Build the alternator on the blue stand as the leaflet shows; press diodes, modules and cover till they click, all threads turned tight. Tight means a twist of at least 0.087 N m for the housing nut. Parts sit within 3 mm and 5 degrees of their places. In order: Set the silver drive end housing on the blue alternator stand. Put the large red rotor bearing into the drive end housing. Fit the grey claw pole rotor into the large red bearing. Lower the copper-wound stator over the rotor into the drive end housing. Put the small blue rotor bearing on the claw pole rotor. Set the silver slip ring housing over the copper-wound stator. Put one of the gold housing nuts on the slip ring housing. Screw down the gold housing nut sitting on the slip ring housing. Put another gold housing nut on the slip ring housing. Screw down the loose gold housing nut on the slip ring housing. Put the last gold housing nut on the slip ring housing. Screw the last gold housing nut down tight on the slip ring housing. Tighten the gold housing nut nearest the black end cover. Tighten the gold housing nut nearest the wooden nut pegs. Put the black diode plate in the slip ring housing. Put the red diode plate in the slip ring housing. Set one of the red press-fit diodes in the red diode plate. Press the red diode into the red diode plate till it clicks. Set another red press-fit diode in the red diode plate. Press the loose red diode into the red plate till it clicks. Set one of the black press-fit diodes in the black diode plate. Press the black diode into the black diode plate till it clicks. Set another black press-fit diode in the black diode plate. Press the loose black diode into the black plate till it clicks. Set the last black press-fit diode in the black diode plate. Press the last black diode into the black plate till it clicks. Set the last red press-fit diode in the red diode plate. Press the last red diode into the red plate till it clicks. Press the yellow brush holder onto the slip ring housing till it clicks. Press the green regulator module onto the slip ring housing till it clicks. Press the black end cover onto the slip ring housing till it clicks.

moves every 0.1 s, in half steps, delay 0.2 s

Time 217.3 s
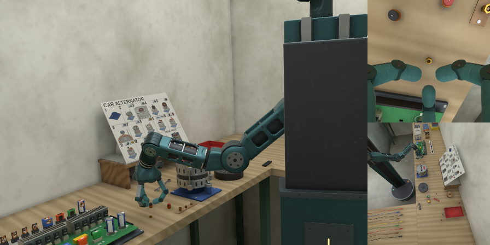C510 R464623552501600500554499416022t500481637i516510636m484510636e538577530

hold
R500502500
hold
R502502499
R500502500
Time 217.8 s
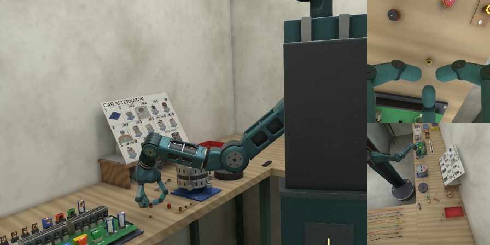C510 R464623552501600500554499416022t500481637i516510636m484510636e538577530

R500502500
hold
hold
R500506500500484500500
R500512500500466500500
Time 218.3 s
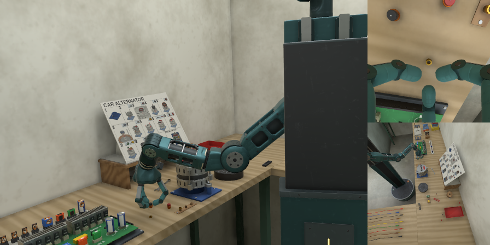C510 R464624552501600500554499416022t500481637i516510636m484510636e538577530

R502518499500450500500
R500520500501442502500
R500520500501446502500
R500516500498458501500
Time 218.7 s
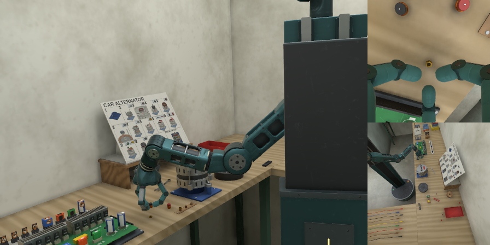C510 R464627552501600500576499435022t500481637i516510636m484510636e542581531

R500516500498476501500
R502518499
R502520499
R502520499
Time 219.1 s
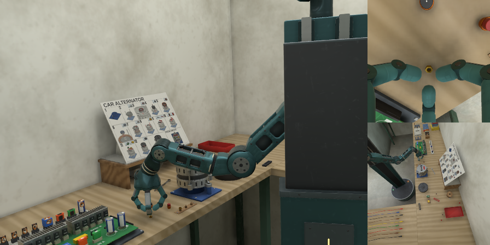C510 R463631552500600500590500456022t500481637i516510636m483510636e544583533

R500520500
R500518500
R500510500
hold
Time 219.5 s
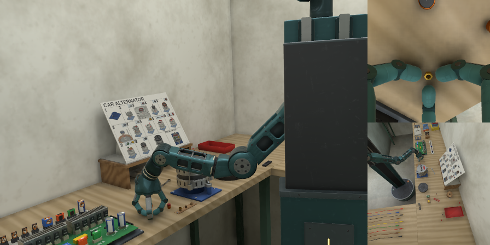C510 R464635552500600500590499456022t500481637i516510636m483510636e544583533

hold
Rt500505501i496498501m504498501
hold
Rm504498500
Rt500504500i496497500m504497500
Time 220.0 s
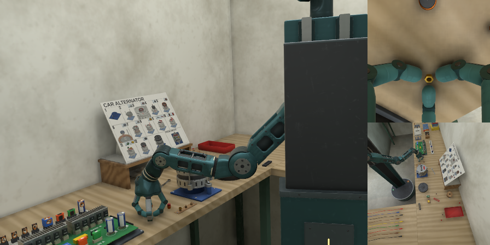C510 R463635552500600500590500456018t500483636i515509636m485509636e544583533

Rt500504500i496497500m504497500
Rt500504500i496498500m504498500
Rt500504500i496498500m504498500
Rt500500499i499499499m502499499
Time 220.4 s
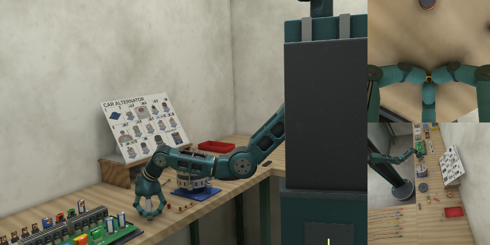C510 R463635552500600500590500456007t500489636i510506636m490506636e544583533

Rt500502498i496498497m504498497
Ri496498496m504498496
Ri496498497
Rm503498498
hold
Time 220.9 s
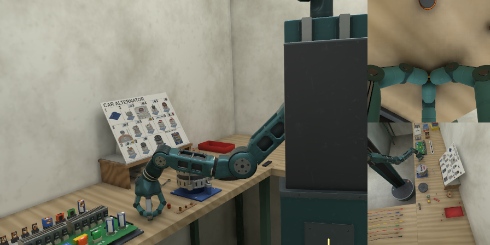C510 R464635552500600500590500456006t500489636i510506636m490506636e544583533

hold
R500500500
R500496500
R500490500
R501486502
R503476503500506500500
R506468509500516500500
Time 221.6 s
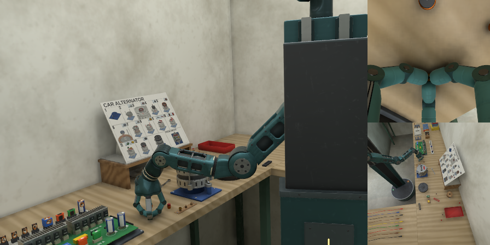C510 R464634552500600500590500456005t500489636i509505636m490505636e544583533

R509456518500532500500
R513448525500544500500
R513456525502540499500
R509470518502530499500
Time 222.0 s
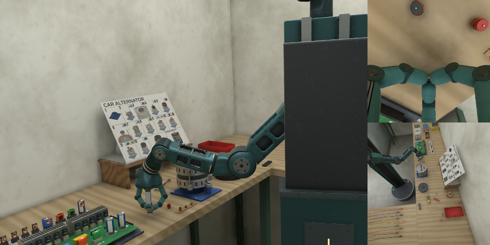C510 R465626555500600499581500441005t500489636i509505636m490505636e543582533

R505484509499518498500
hold
hold
hold
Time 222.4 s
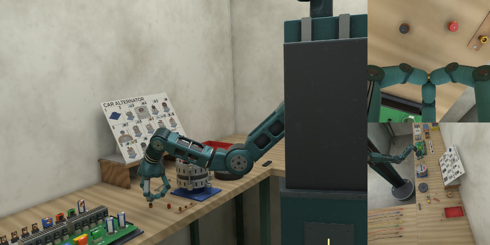C510 R467620558500600500568500427005t500489636i509505636m490505636e541580534

hold
R500492500e502494499
R500482500e502484499
R500468500e502470499
R500458500e500462500
